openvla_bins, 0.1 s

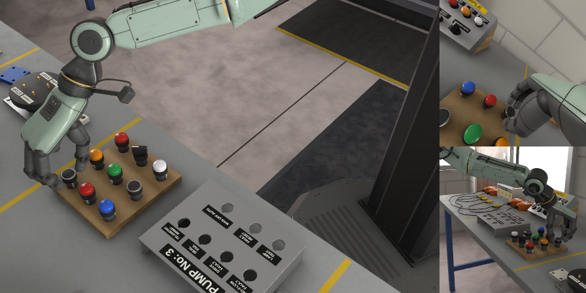R -291 48 887, 0 70 72, -73 48 -48, 33, tips 20 30 149, 30 82 150, 8 82 149, -14 49 80. Camera 723, 0 -70 -72

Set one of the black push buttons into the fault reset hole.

128 128 128 128 128 128 58 128 130 128 128 126 128 128 126 128 128 128 128
